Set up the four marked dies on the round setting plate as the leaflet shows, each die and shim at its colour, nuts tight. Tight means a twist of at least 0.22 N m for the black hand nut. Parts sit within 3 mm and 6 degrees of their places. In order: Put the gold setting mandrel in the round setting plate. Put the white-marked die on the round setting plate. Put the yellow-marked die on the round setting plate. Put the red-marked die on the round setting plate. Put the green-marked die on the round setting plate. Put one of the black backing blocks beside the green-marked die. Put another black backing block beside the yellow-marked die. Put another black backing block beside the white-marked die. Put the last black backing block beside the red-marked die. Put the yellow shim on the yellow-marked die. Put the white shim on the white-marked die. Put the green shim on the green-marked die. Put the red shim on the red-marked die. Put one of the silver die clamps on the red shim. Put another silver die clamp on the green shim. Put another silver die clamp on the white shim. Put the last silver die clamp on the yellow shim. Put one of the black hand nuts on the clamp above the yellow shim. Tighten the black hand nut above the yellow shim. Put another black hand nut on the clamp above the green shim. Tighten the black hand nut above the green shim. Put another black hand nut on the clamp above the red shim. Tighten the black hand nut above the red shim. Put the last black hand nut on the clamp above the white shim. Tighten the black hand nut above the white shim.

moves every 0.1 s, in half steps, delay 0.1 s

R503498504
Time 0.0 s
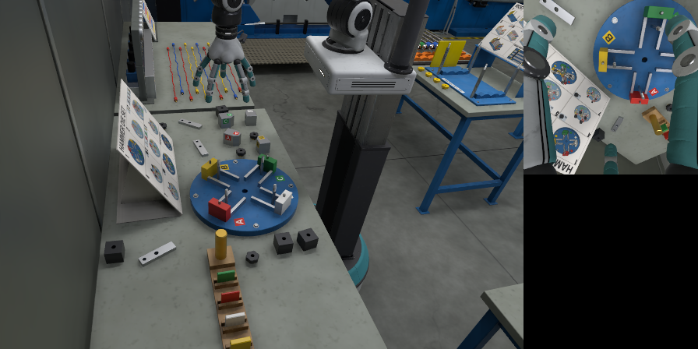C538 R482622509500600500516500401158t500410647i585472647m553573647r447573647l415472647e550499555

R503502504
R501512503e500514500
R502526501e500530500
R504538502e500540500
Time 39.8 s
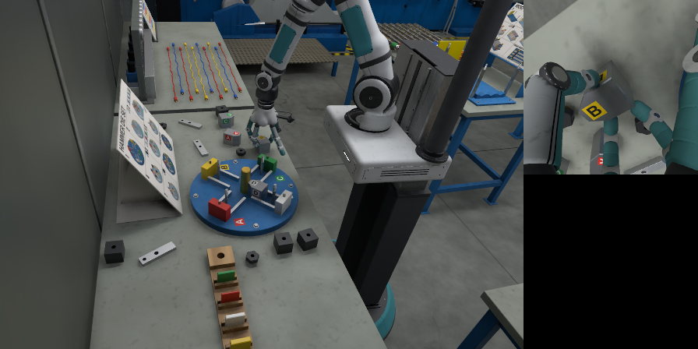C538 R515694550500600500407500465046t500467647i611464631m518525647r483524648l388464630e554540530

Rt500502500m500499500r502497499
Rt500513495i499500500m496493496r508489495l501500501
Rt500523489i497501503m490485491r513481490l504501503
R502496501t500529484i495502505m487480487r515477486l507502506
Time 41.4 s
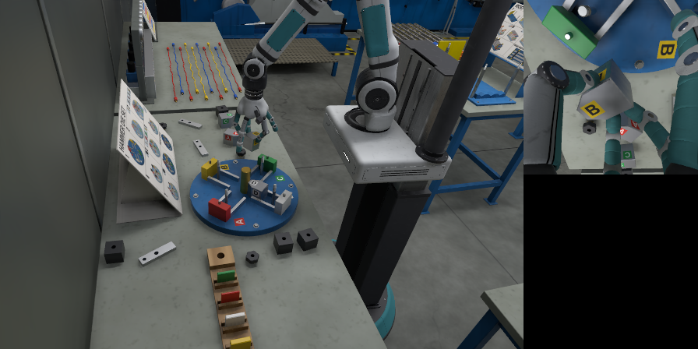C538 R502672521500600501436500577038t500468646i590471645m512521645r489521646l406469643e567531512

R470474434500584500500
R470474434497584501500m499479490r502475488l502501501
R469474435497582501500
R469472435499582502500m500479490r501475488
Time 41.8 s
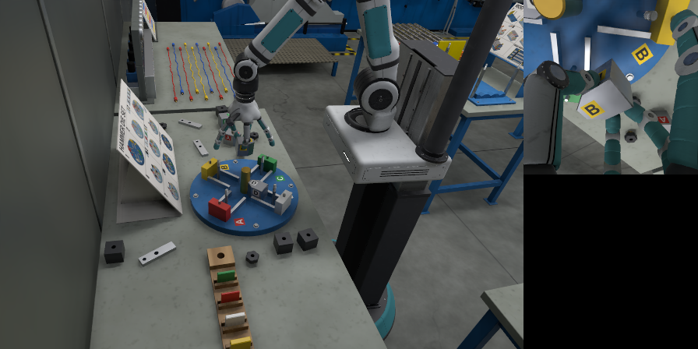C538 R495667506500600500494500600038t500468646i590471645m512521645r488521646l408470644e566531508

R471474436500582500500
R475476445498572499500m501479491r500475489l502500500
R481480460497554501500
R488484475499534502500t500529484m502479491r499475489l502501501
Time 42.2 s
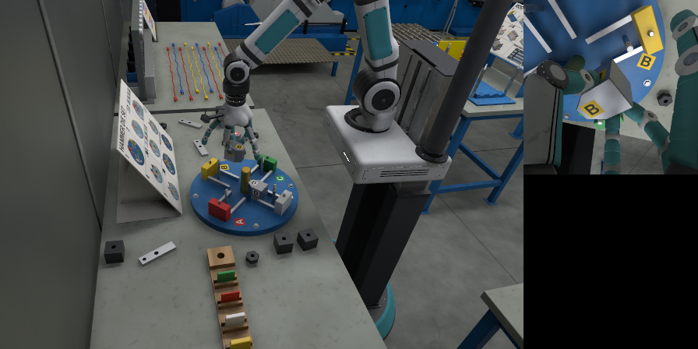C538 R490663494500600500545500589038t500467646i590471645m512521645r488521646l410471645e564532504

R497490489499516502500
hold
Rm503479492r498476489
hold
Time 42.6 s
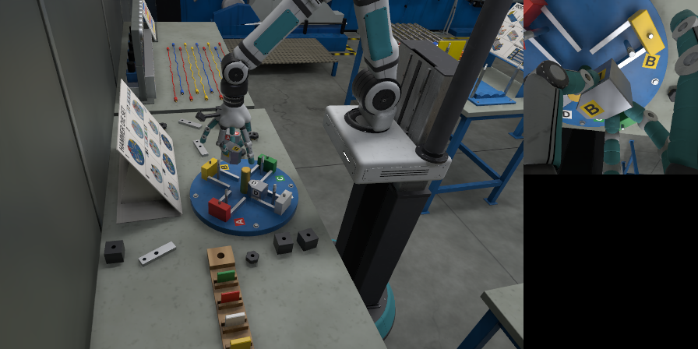C538 R489663493500600500551500586038t500467646i590471645m512521645r488520646l411471645e564532504

R503492504498500499500m504479492r497475489
Ri504499497l495498497
R501494503i512496493l489496493
Ri514495491l488496492
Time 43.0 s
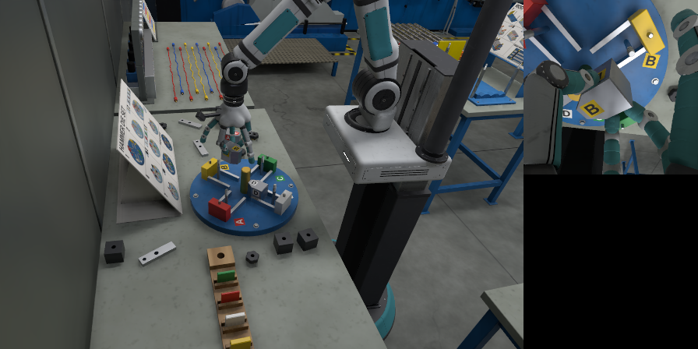C538 R489663493500600500551500586038t500467646i594470642m513521645r487520646l406470643e564532504

Ri514495491l488496492
Ri511496491l488496491
Ri509497493l489496491
hold
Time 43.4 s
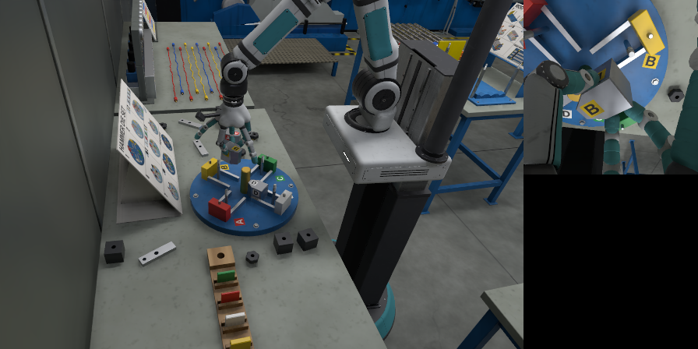C538 R489663493500600500551500586038t500467646i609464632m513521645r487520646l392465632e564532504

hold
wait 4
R503492504
hold
hold
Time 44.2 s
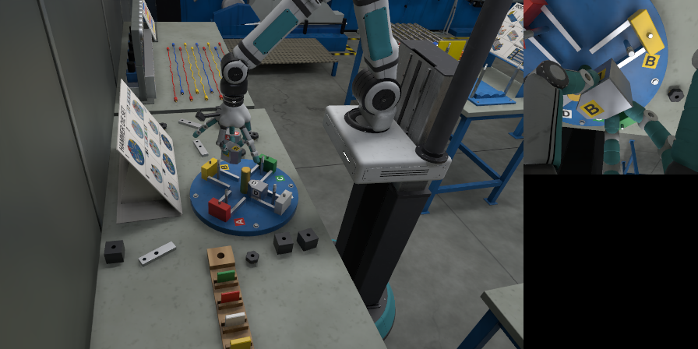C538 R489663493500600500551500586038t500467646i612463629m513521645r487520646l388463629e564532504

hold
R499508497497500494500
R498528495494498490500
R499554497495498493500
R503570499
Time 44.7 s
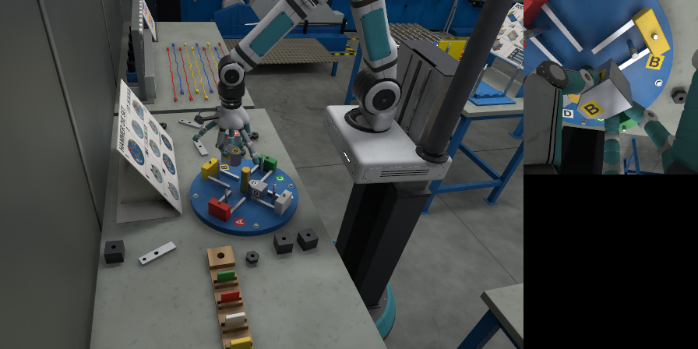C538 R489668492505600498550500586038t500467646i612463629m513521645r487520646l388463629e557535503

R504564500
R504544500
R504518502
hold
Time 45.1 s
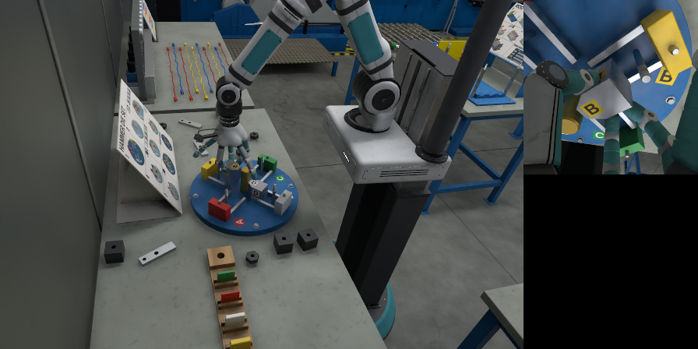C538 R489682492506600497550500586038t500467646i612463629m513521645r487520646l388463629e549540502

hold
hold
hold
R502496501
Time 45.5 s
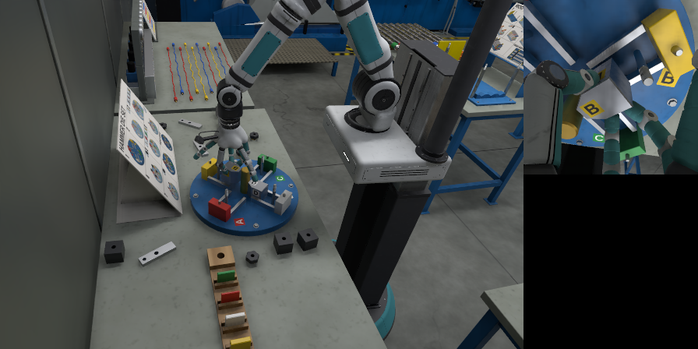C538 R489682492505600497550500586038t500467646i612463629m513521645r487520646l388463629e549539502

R504500500
R505502498
R505502498
R504504500
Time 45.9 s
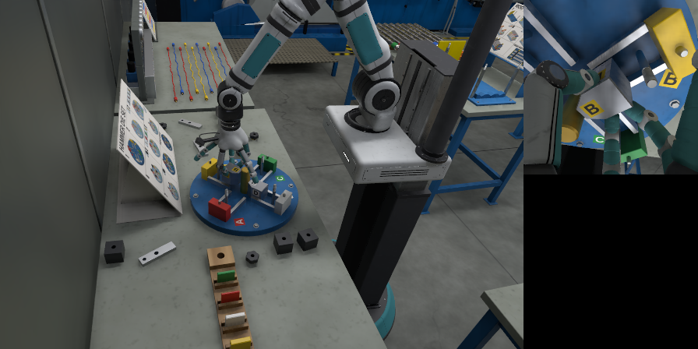C538 R490683491505600497550500586038t500467646i612463629m513521645r487520646l388463629e548540502

R504504502
R501504503
R502508501
R502506501
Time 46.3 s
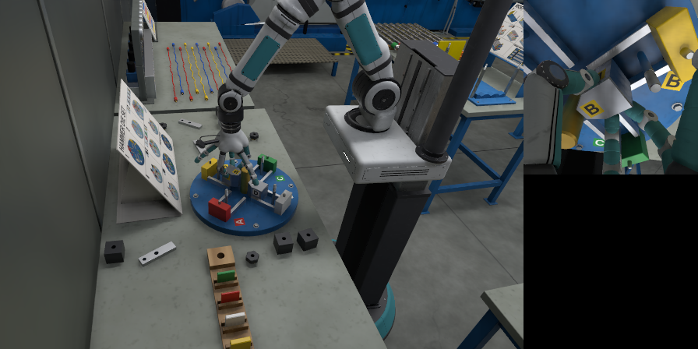C538 R490686491505600497550500586038t500467646i612463629m513521645r487520646l388463629e547541502

R502504501
R502502501
R504500500
R504498500
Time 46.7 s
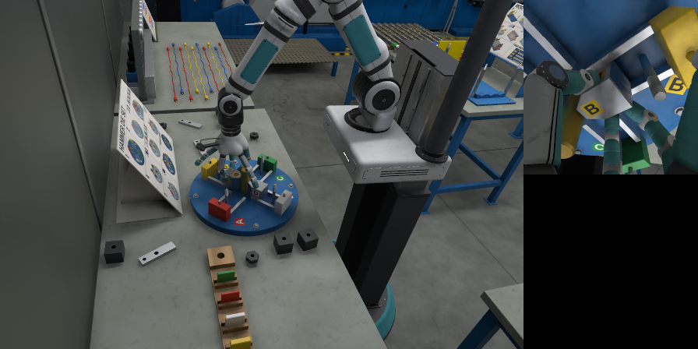C538 R490688491505600497550500586038t500467646i612463629m513521645r487520646l388463629e545542501

hold
R502496501
hold
R502494501
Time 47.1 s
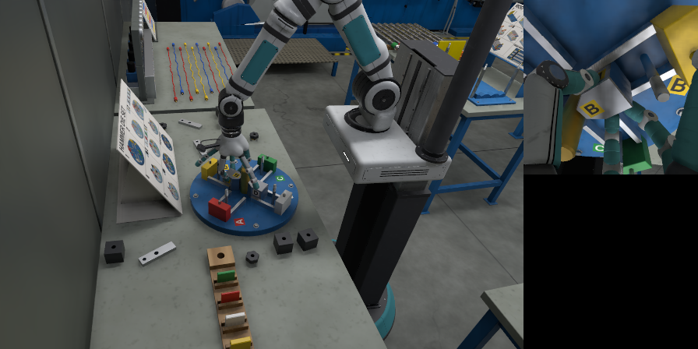C538 R491688491505600497550500586038t500467646i612463629m513521645r487520646l388463629e545542501

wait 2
Rt500490500i500500499m504506499r496506499
Rt500484500
Rt500484500
Rt500493500m504506500r496506500
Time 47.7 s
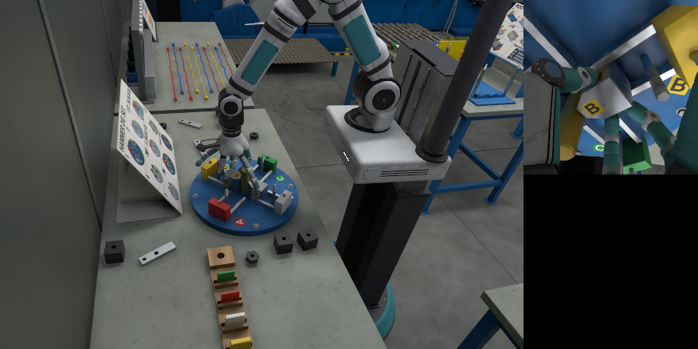C538 R490688491505600497550500586052t500456646i612463629m516525644r484524645l388463629e546542501

R504504502t500503500m502501501r498501501
Rt500506500i501500500m501499502r499499501
Rm500497502
Rr500498501
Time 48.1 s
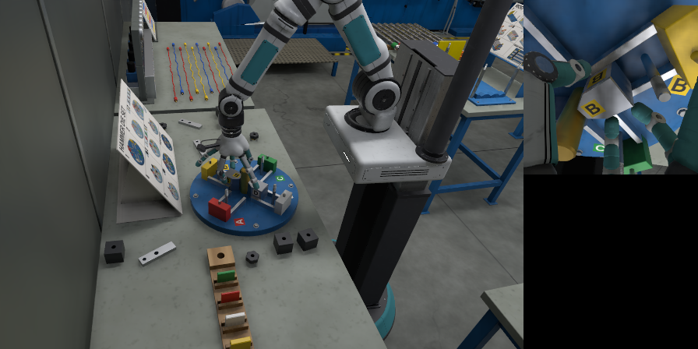C538 R491688491505600497550500586056t500457646i612463629m519527645r482526646l388463629e545542501

hold
Ri499500500
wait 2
R501480503t500501501i502500499m506508501r494508500l499500500
R502458505m506509501r494509500
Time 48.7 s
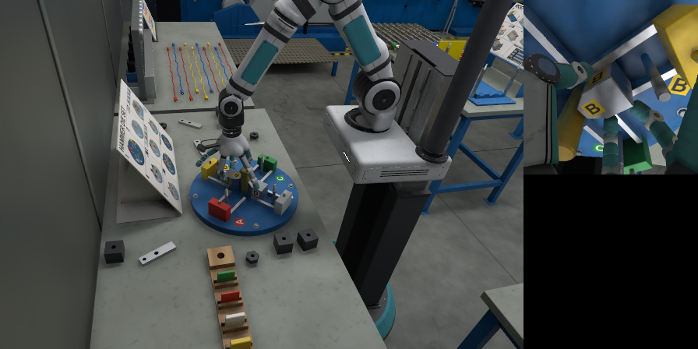C538 R491688491505600497550500586054t500458646i611464629m518525646r482525647l388463629e546541501

R501442523500498500500i501500500
R499442547500496500500
R497462576502494501500
R496488596502494501500
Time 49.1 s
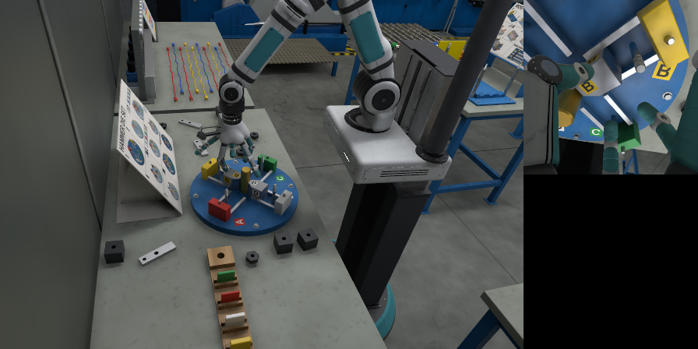C538 R490677498505600497548500587067t500458647i613463629m524534647r476534647l387463629e554537506

R495500602501494503500
R497502603501492503500
R498502604501492503500
R498502601503492504500
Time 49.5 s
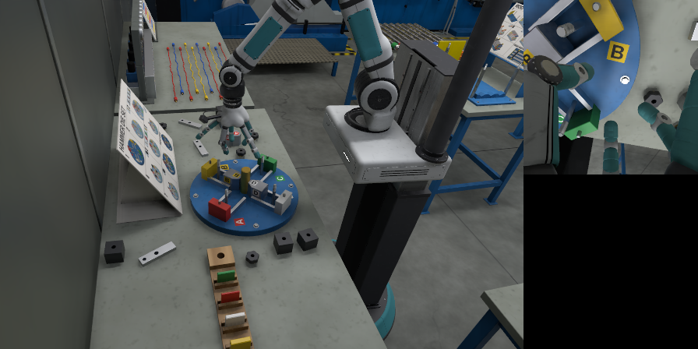C538 R489677520503600498544501590067t500458647i613463629m524534647r476534647l387463629e553537515

R498502601504492502500
R498502601504492502500
R497502603503492504500
R498504601503492504500
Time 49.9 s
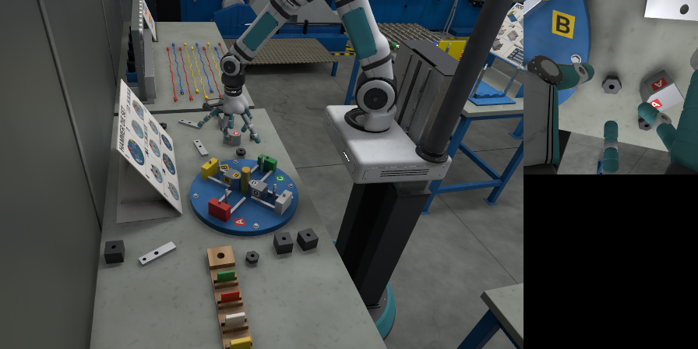C538 R487678542502600499538501592067t500458647i613463629m524534647r476534647l387463629e551540523

R499506595502494501500
R498512583502494501500
R498522554
R500528525502498501500
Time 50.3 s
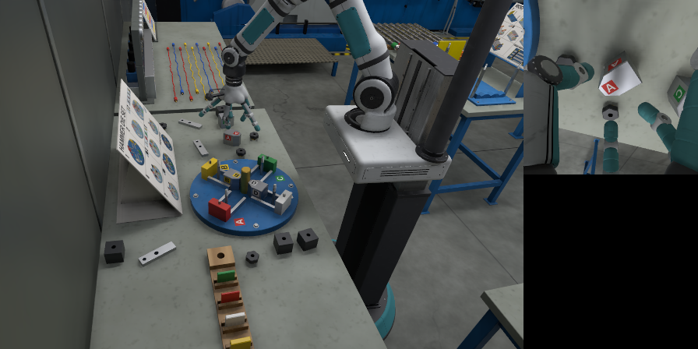C538 R486680561500600499534501594067t500459647i613464629m524534647r476534647l387463629e548544532

R501518507
hold
hold
hold
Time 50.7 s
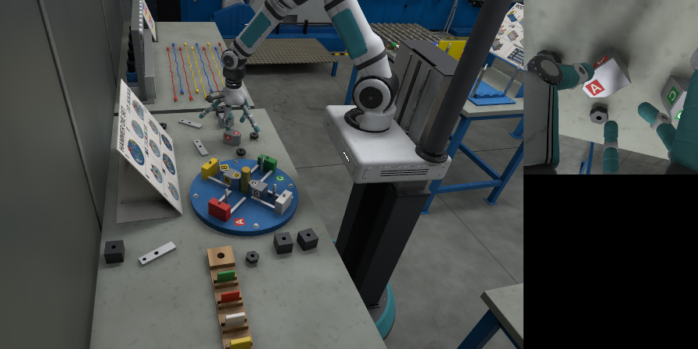C538 R486683563500600500533500594067t500459647i613463629m524534647r476534647l387463629e547545533

hold
R501498498
R502498496
hold
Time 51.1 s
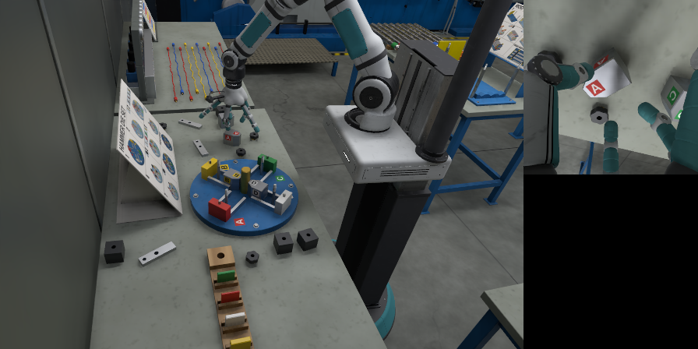C538 R486683563500600500533500594067t500459647i613463629m524534647r476534647l387463629e547545532

hold
hold
R503514499502502501500
R504530500502504501500
R504540500500504500500
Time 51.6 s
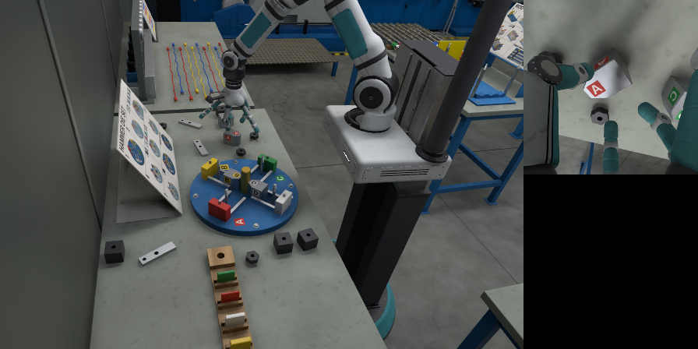C538 R486686562500600500534500594067t500459647i613463629m524534647r476534647l387463629e545546533

R504538502
R504532500
R503522499
R503512499
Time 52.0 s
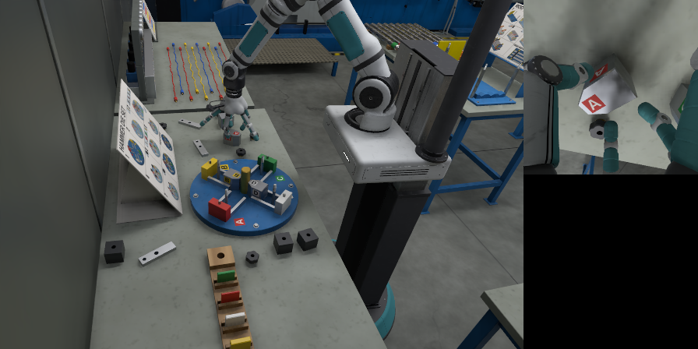C538 R486694563500600500535500594067t500459647i613463629m524534647r476534647l387463629e541550535

hold
hold
hold
Rt500505500m497496500r502497500
Rt500506500m497495500r503495500
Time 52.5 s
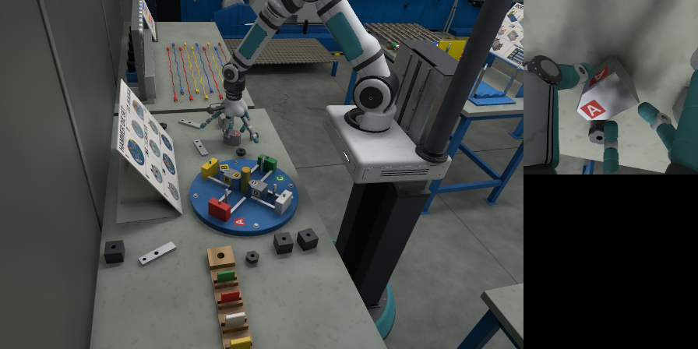C538 R486695563500600500535500594065t500460647i613463629m524533647r476533647l387463629e541550535

Rt500506500m497495500
Rt500506500m496495500r503495500
Rt500501500m496495500r503496500
Rm496495499r503496500
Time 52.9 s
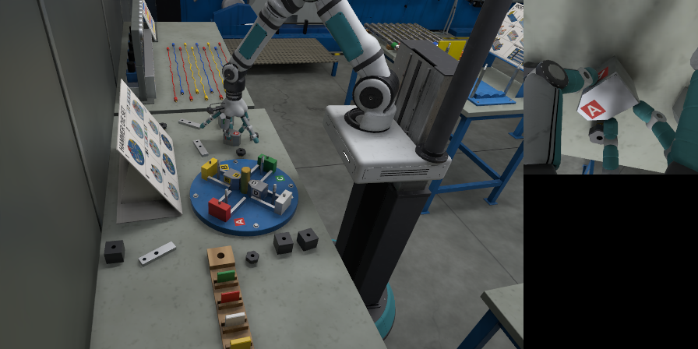C538 R486695563500600500535500594052t500465648i613463629m519527647r480528647l387463629e541550535

Rt500500499m496495499r503496500
Rm497495500r503496500
Rm497496500r503496500
Rm497496500r503496500
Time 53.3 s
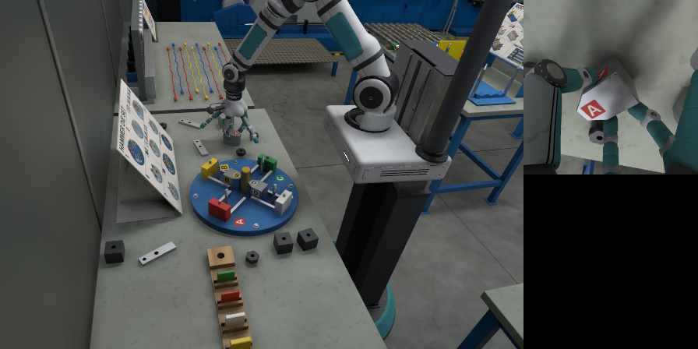C538 R486695563500600500535500594045t500464647i613463629m516522647r483523647l387463629e541550535

Rm500500499r503495500
Rr504495500
Rt500512496i498501502m494491496r505493496l502501502
Rt500522490i494502505m488483491r510485490l506502505
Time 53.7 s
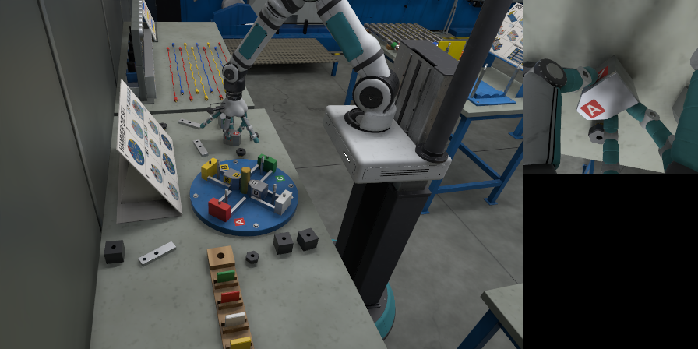C538 R486695563500600500535500594042t500464647i613464629m515521646r486521648l387464629e541550535

Rt500530484m485478486r514479484l506502505
Ri494502505m488479487r512479486l506502505
R501486498i494502505m490479487r509479487l506502505
R502464496i494502505m491478487r508479488l506502505
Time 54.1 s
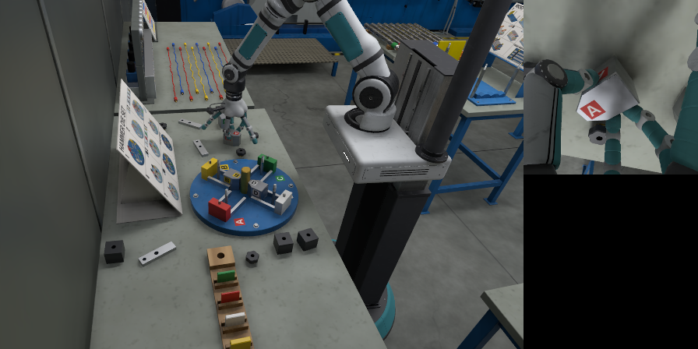C538 R486695563500600500535500594037t500466646i605466635m510520645r489520645l395466635e541550535

R501436485500494500500i494502504m492478487r507479488l506502504
R503410465500484500500i493502504l506502504
R506416442499474502500i493502504m493477487r506478488l507502504
R505442423499468502500i493502504l507502504
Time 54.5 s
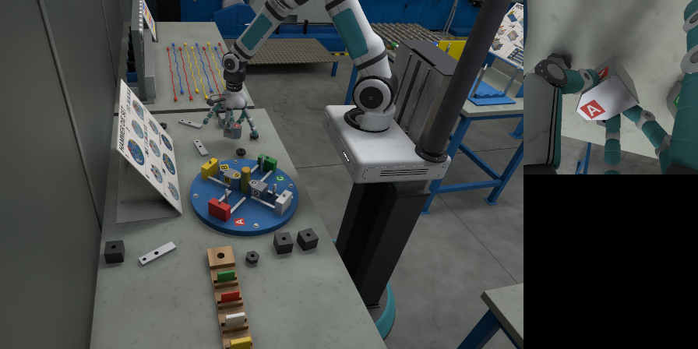C538 R487680556499600500525500597037t500466646i597469641m510520645r489520645l402468641e550541528

R506464414500464500500i493502504l507502504
R504472413500462500500
R506472414498462499500i496501502m494476487r505478488l504501502
R507472415498462499500
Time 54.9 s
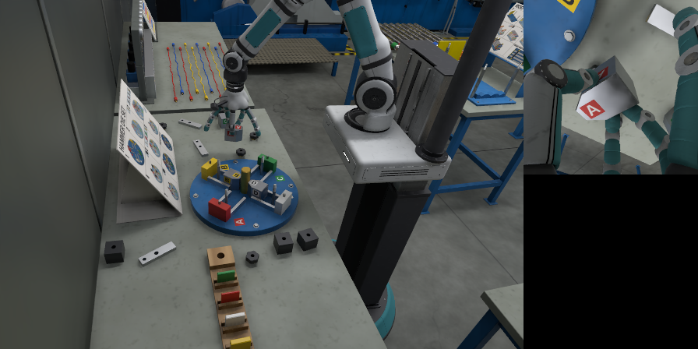C538 R488674537500600501497499600036t500466646i591471644m510520645r489519645l409470644e555537519

R507472415498462499500m495476487r504477488
R506474414498462499500
R506472414498464499500
R506472414498464499500t500529485m497476487r504478488
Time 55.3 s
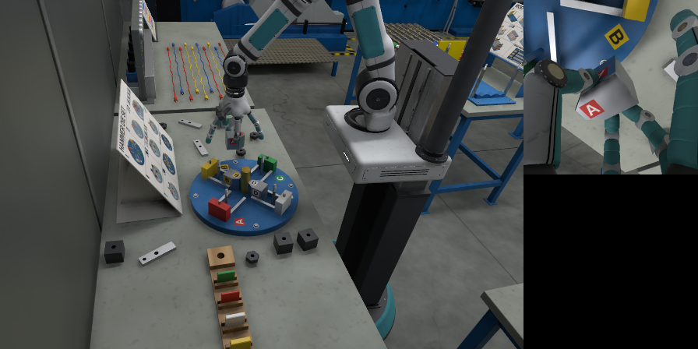C538 R489670518500600501469499595036t500466646i590471645m510519645r488519645l410471645e560534511

R507472415497462501500
R505472416497462501500r503477489
R505472416498462499500m498476488
R505472416498462499500
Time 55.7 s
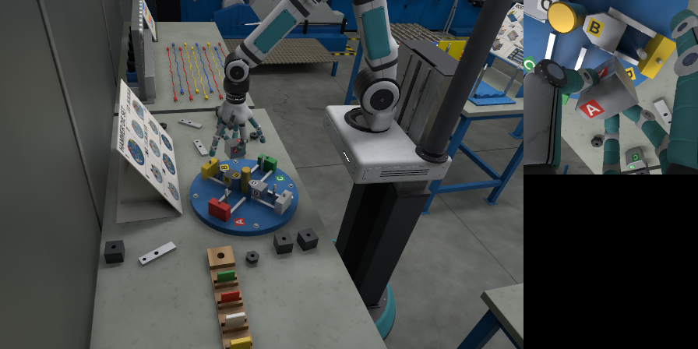C538 R491665499500600501443499582036t500465646i590471645m511519645r488519645l410471645e564532505

R505472416498462499500r502478489
R507472415498464499500
R506474417498464499500m499476488r500478489
R506476421498464499500
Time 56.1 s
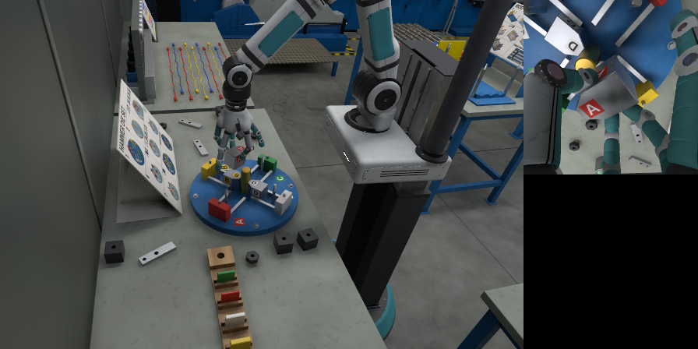C538 R492661480500600501422499563036t500465646i590471645m511519645r488519645l410471645e566532500

R504490438497472501500
R503512465497484501500
R502518488498492499500m500476489r499478490
R501506498
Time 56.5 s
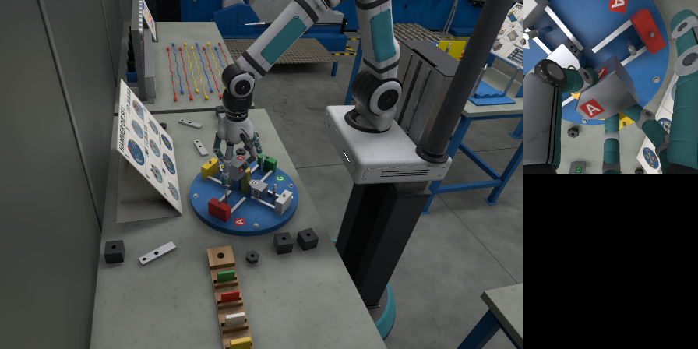C538 R492663470500600501414500551036t500465646i590471645m511519645r488518645l410471645e564533497

hold
Rm501476488r498478490
hold
hold
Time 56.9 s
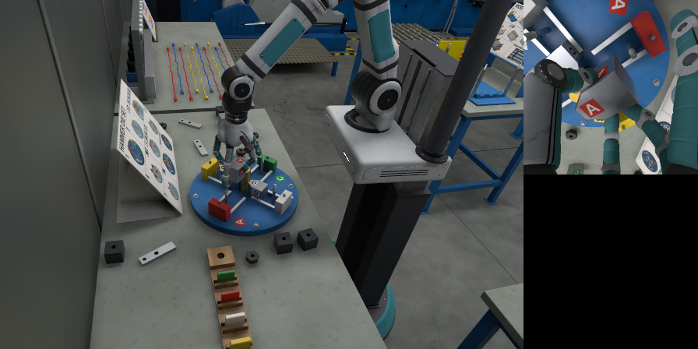C538 R492663470500600500414500551036t500465646i590471645m511518645r488518645l410471645e564533497

Rm502476488r497478490
R502494505
hold
Rm503476489r496478490
hold
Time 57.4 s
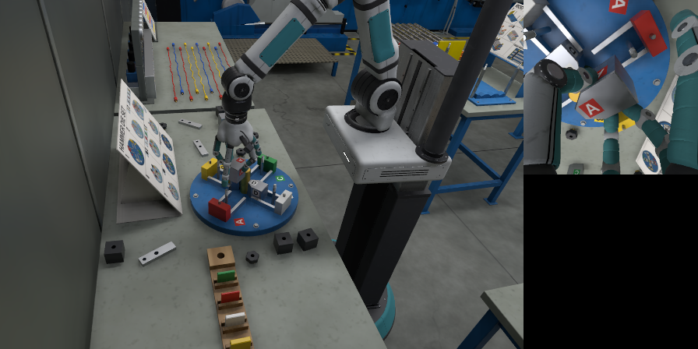C538 R492663471500600500414500551036t500465646i590471645m511518645r488518645l410471645e564533497

hold
Ri510497493r496478491l490497494
Rt500531484i512496492l488496493
Ri513496492l488496492
Ri514496490l490497493
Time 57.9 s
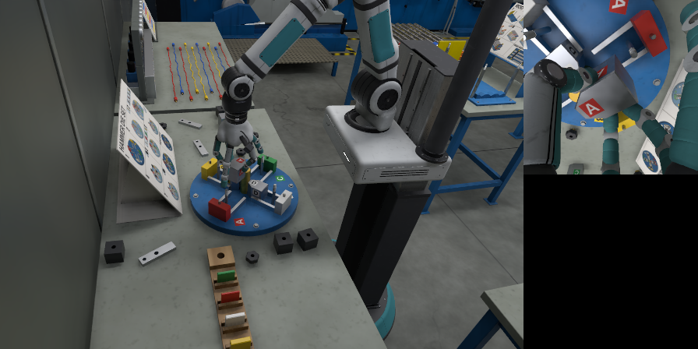C538 R492663471500600500414500551037t500465647i600467638m511518645r487518646l399467639e564533497

Ri511496491l491497493
Rr497478490l491497492
hold
hold
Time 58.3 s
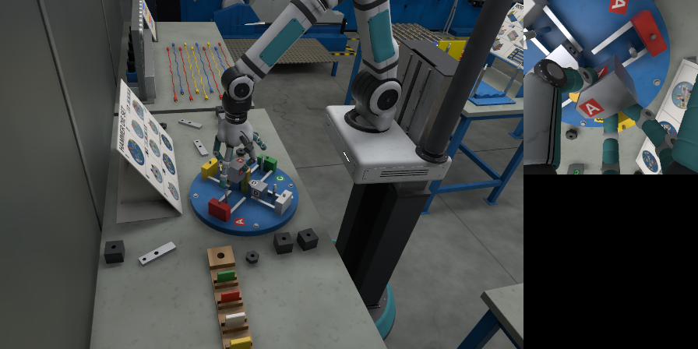C538 R492663471500600500414500551037t500465647i611464630m511518645r487518646l389464630e564533497

hold
R500512504500500496500
R499536506503498495500
R499558506503498495500
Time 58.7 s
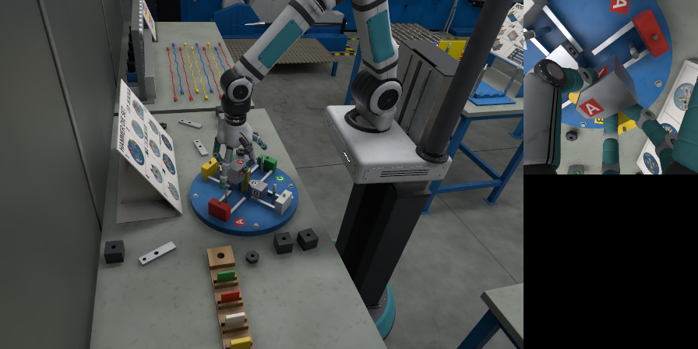C538 R492668471502600501414501550037t500465647i611464630m511518645r487518646l388464629e560535496

R503566504
R504556505
R504538505
R503516504
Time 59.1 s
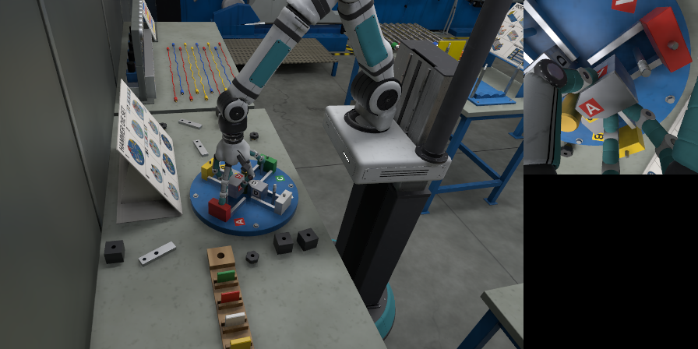C538 R492681471503600502413502550037t500465647i611464630m511518645r487518646l388464629e551540493

hold
hold
hold
hold
R504496505
